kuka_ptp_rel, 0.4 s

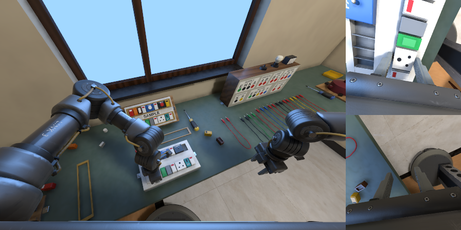R joints 95 63 -122 132 -68 -16 59, 342 -386 121, 0 0 -100, -99 -11 0, 50. L joints 82 6 -121 123 -66 -24 -44, 325 84 54, 1 -3 -100, -93 -37 0, 50. Torso joints 790. Base. Head 0 48. Camera 130 0 705, 67 0 -74, 0 -100 0

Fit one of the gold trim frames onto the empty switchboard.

R: PTP_REL {A1 -0.10, A2 -0.06, A3 -0.01, A4 -0.16, A5 0.09, A6 -0.01, A7 -0.10}
L: PTP_REL {A1 1.10, A2 -0.11, A3 0.61, A4 1.25, A5 -0.58, A6 0.83, A7 1.34}
